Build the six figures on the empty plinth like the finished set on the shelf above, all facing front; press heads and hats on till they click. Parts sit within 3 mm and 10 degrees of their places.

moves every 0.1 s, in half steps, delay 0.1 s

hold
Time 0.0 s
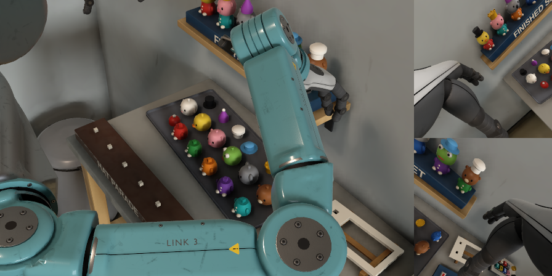C541 R536643430500600500585500552096t515488623i521606624m504606625e523622349 L446639522500600500415500448096t515512623i523394624m506394625e367632523

hold
Li501500500
Li502500500m501500500
Li502500500m502500500
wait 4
R502500496
R512500481
R524500461
R537500439
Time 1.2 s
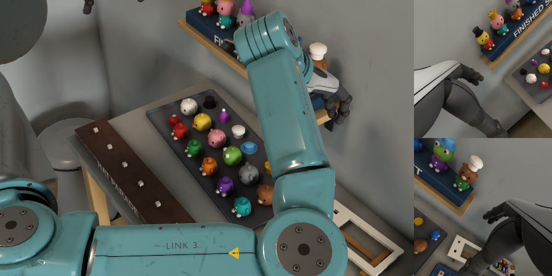C541 R538643427500600500585500552096t515488623i521606624m504606625e523622347 L446639522500600500415500448096t515512623i523394624m506394625e367632523

R546500425
R550500419
R549500420
R541500432
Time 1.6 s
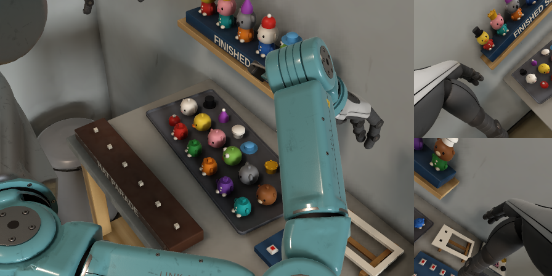C541 R548643411500600500585500552096t515488623i521606624m504606625e522624333 L446639522500600500415500448096t515512623i523394624m506394625e367632523

R529500449
R515500472
hold
hold
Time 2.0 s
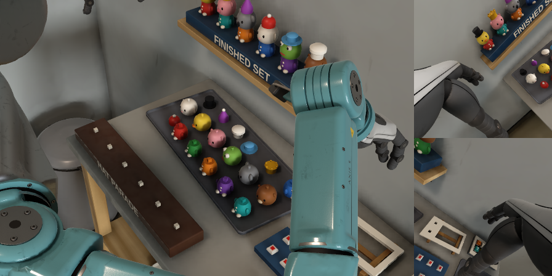C541 R553643402500600500585500552096t515488623i521606624m504606625e520625323 L446639522500600500415500448096t515512623i523394624m506394625e367632523

R501500501
B499499500
B493494504
B483483510
B473472515
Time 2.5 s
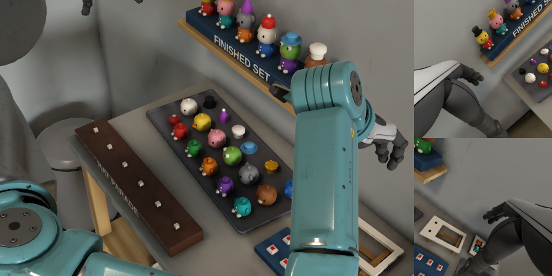C541 R553643401500600500585500553096t515488623i521606624m504606625e520625323 L444639521500600500415500447096t515512623i523394624m506394625e366632521

B466466518
B464465519
B469469518
B477477513
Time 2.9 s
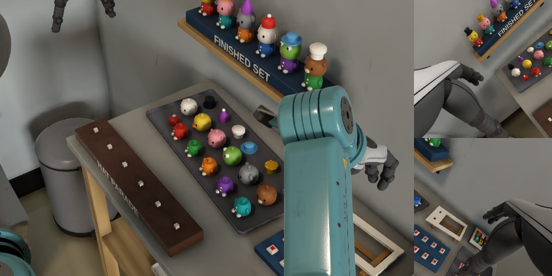C541 R547643389500600500582500558096t515488623i521606624m504606625e518625310 L432638502500600500418500443096t515512623i523394624m506394625e354632500

B489489506
hold
hold
hold
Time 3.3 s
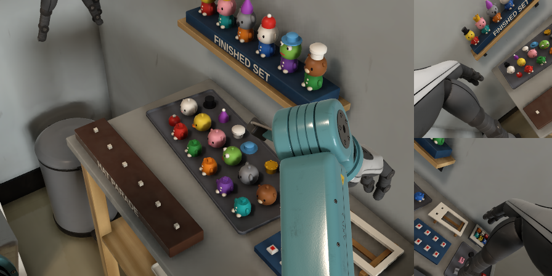C541 R545643385500600500581500559096t515488623i521606624m504606625e518625304 L428638496500600500419500441096t515512623i523394624m506394625e349632490

hold
hold
hold
L522510483500498500500t500497501i500507501m500504500
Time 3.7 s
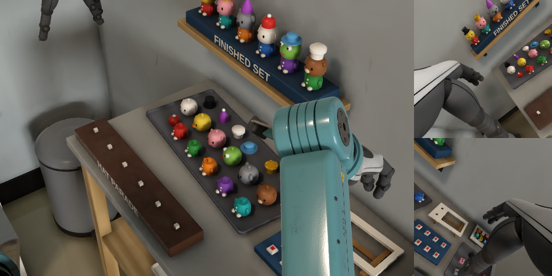C541 R545643386500600500581500559096t515488623i521606624m504606625e518625305 L429639497500600500419500441096t515512623i523394624m506394625e349632491

L548522460500494500500t500491501i500512501m500509500
L571536445500486500500t500489501i501514500m500512500e584516516
L582548439500474500500t500488500i501512500m500512500e588498515
L585556434500466500500t500489500i500512500m500512500e603488511
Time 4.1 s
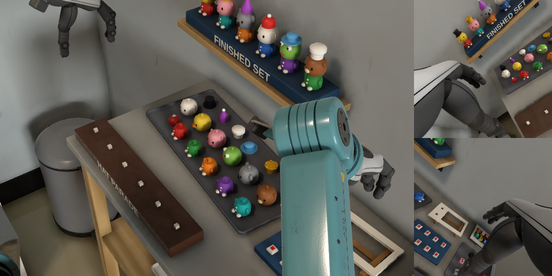C541 R545643386500600500581500559096t515488623i521606624m504606625e518625305 L440645488500600500424500435080t515502625i524409625m506404625e361635493

L588560431500462500500t500488500i500513500m500512500e615484504
L590562433500460500500t500487500i500505500m500512500e622480494
L586562435500460500500t500489500i500505500m500506500e623474482
L588564437499458498500t500497500m500505500e625470471
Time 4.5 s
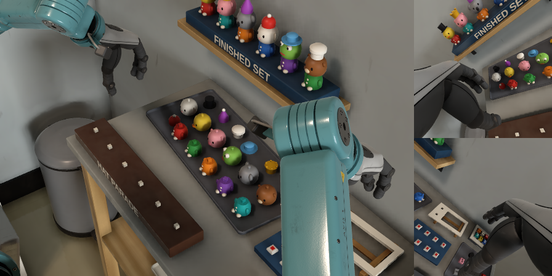C541 R545643386500600500581500559096t515488623i521606624m504606625e518625305 L459657474499600500445499416052t515487624i524421625m506419625e385632494

L589564438499458498500t500497500m500504500e625466456
L587564440500460500500t500491499i500505500m500506499e621464444
L587564442500460500500t500499500i500501500m501501500e617470429
L589568445502460499500t500501500e610498417
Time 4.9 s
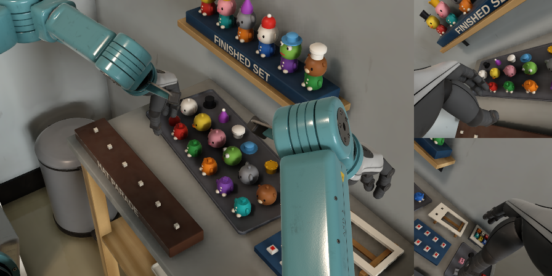C541 R545643386500600500581500559096t515488623i521606624m504606625e518625305 L478671461499600500473499404040t515480624i524426625m506425625e412624485

L592568449500462497500i500498500e598526408
L588566457499470498500
L583562466499480498500
L566552481499490498500
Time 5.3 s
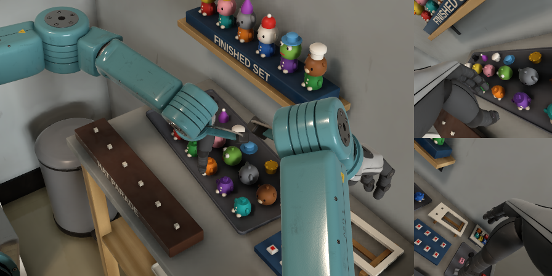C541 R545643386500600500581500559096t515488623i521606624m504606625e518625305 L497685451499600500499500400044t515483624i524424625m507424625e434627466

L546540494499496498500
L524522502
hold
hold
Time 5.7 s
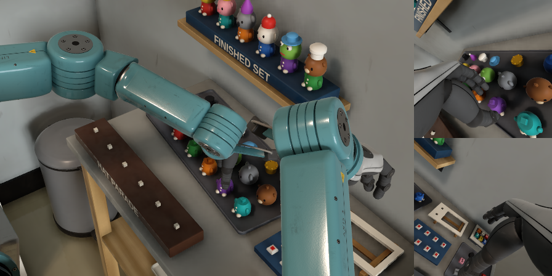C541 R545643386500600500581500559096t515488623i521606624m504606625e518625305 L506692450500600500502500400044t515483624i524424625m507424625e440632454

hold
L501522502t500495500i500505500m500505500
L501542502
L500540500t500495500i500505500m500505500
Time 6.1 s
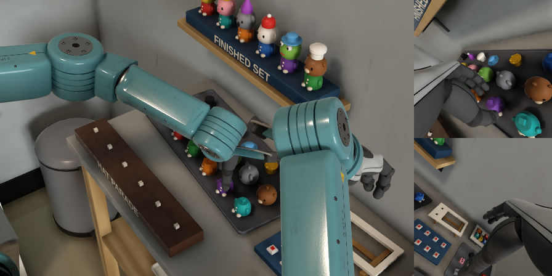C541 R545643386500600500581500559096t515488623i521606624m504606625e518625305 L506695450500600500502500400039t515480624i524426625m507426625e440633454

L500526500t500496500i500505500m500505500
Lt500496500i500505500m500505500
L500504500t500496500i500505500m500505500e497512500
Lt500501500i500503500m500502500
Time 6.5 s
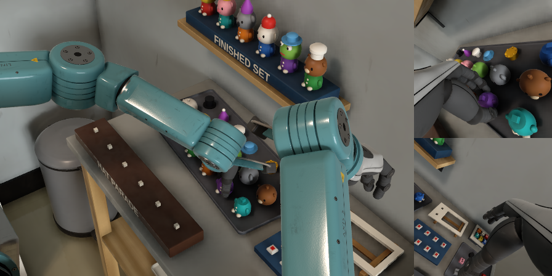C541 R545643386500600500581500559096t515488623i521606624m504606625e518625305 L506699450500600500502500400029t515476625i524432626m507432626e440637453

Lt500495499m499502499
Lt501489498i499503499m499504499
Lt501485496i499505498m500505498
Lt501487497i499506498m500505498
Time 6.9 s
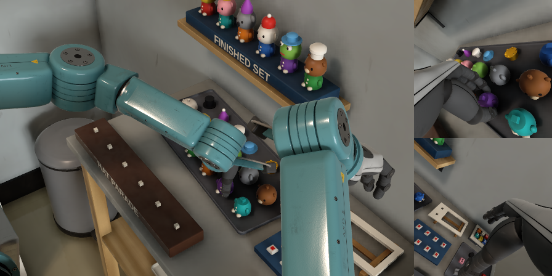C541 R545643386500600500581500559096t515488623i521606624m504606625e518625305 L506699450500600499502499400027t515475624i524433626m506433625e440638453

L497498500t501487497i499508498m500507498
L485484491502502499500
L471468482502506499500e489480531
L452460471500516500500e480474546
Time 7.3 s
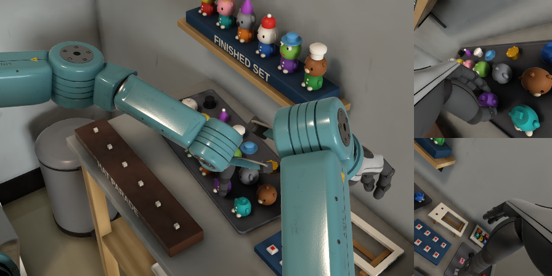C541 R545643386500600500581500559096t515488623i521606624m504606625e518625305 L504697448501600500501500400026t516475624i524433625m506433625e439638454

L437458465500524500500e474464551
L428460463498526501500e474448548
L422466462500526503500e478440540
L420476463500526503500e479448532
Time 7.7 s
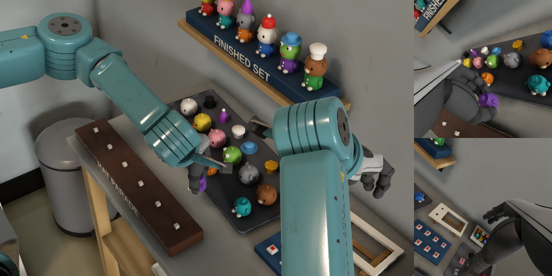C541 R545643386500600500581500559096t515488623i521606624m504606625e518625305 L490689441501600500484500401026t516475624i524433625m506433625e434630464

L425482465500522503500e481464525
L438488472500514503500e488472514
L455496482e497474502
L478498492e500480500
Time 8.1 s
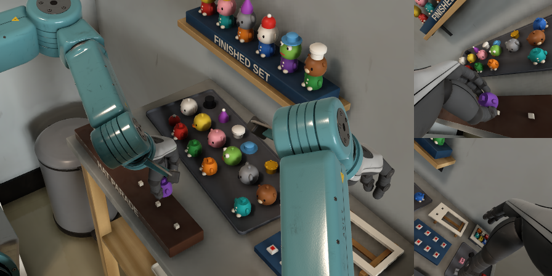C541 R545643386500600500581500559096t515488623i521606624m504606625e518625305 L475685434500600500470500405026t516475624i524434625m506433625e431621470

L492500496
hold
hold
L500514500501502502500
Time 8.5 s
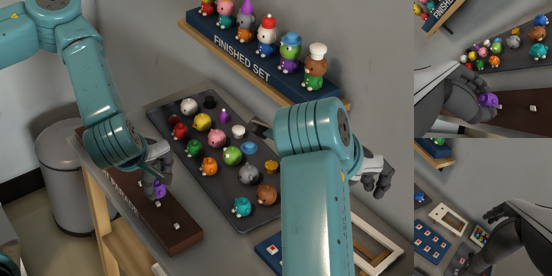C541 R545643386500600500581500559096t515488623i521606624m504606625e518625305 L474685434500600500470500404026t516475624i524434625m506433625e431619470

L499530498502504503500
L502534499501504502500
L500528500
L500524500
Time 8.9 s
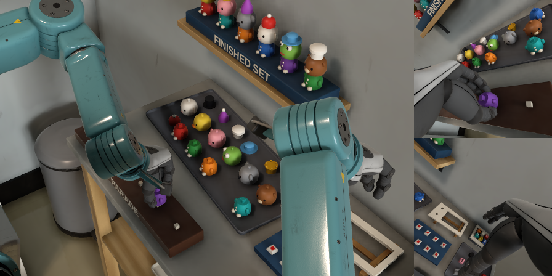C541 R545643386500600500581500559096t515488623i521606624m504606625e518625305 L474691434498600501468501405026t516475624i524434625m506433625e431622469

L500518500
L500512500
hold
Lt500487497
hold
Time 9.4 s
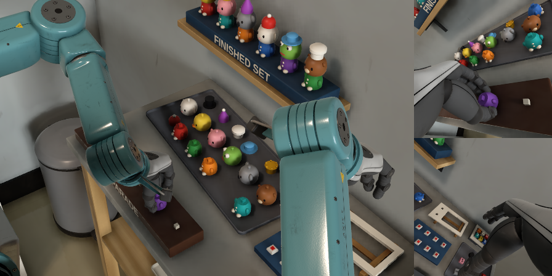C541 R545643386500600500581500559096t515488623i521606624m504606625e518625305 L474694434499600501468501405026t515475624i524434625m506434625e431624469

Lt500490498i499505499m500505498
L500504500t500497500i500502500m500502500
L500502500t500501500i500499500m500499500
Lt500501500i500499500m500499500
Lt500501500i500498500m500498500
L500500500t500502500i500497500m500497500
Lt500506500i500494500m500493500
Lt500507500i500493500m500493500
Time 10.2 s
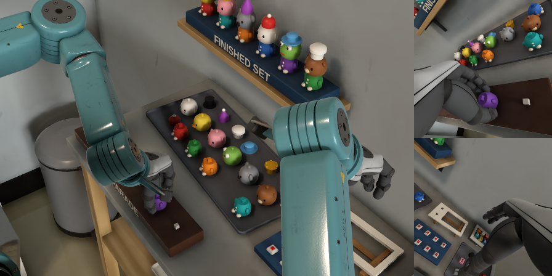C541 R545643386500600500581500559096t515488623i521606624m504606625e518625305 L473694434499600501468501405031t515477625i524431626m506431626e432624469

L503498498t500504500
L519488495500498500500
L541478491500496500500
L568476490500492500500e527486463
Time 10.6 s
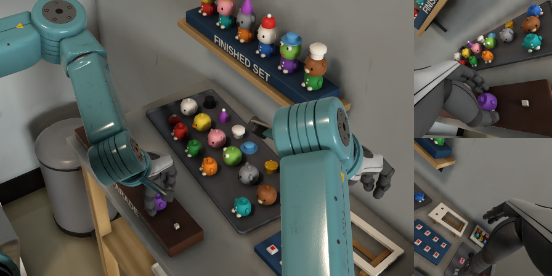C541 R545643386500600500581500559096t515488623i521606624m504606625e518625305 L475693433499600501469501405044t515483625i524424626m506424626e432624468

L588478492499490498500e533488451
L597484498499488498500e534502446
L598492502500486497500e533528444
L596504509499486496500e530552441
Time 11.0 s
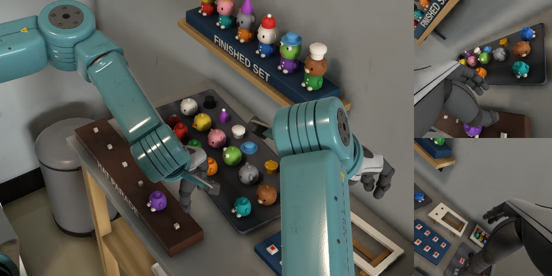C541 R545643386500600500581500559096t515488623i521606624m504606625e518625305 L492688432499600500476500403044t515483624i524424626m506424626e439622458

L591512515499488496500e523556442
L569518520500494497500e518538448
L546520520502498499500
L525514513
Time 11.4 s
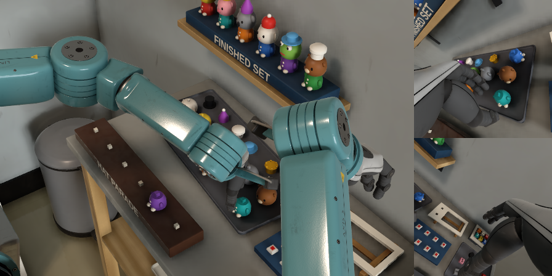C541 R545643386500600500581500559096t515488623i521606624m504606625e518625305 L511690434499600500484499401044t515483624i524424626m506424626e444632446

hold
hold
hold
L500520500t500495500i500503500m500504500
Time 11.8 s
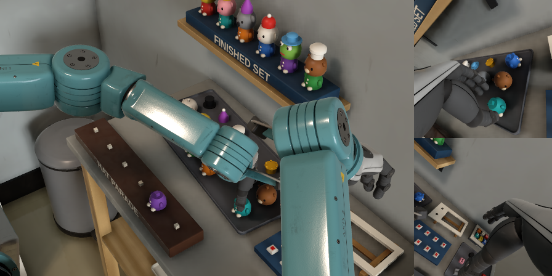C541 R545643386500600500581500559096t515488623i521606624m504606625e518625305 L514692436500600500484500401044t515483624i524424626m506424626e445633443

L501540502t500493500i500506500m500506500e497534492
L500540500m500506500e497536492
L500526500t500495500i500506500m500506500
L500512500t500496500i500506500m500506500
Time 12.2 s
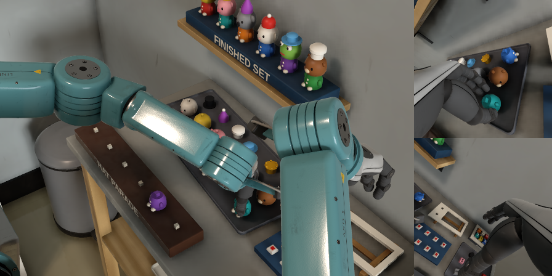C541 R545643386500600500581500559096t515488623i521606624m504606625e518625305 L514698436500600500484500401033t515477625i524429626m506429626e444638442

Lt500496500i500506500m500506500
Lt500498499i500501499m500502499
Lt501492498i499502499m500503498
Lt501486496i499504498m500505497
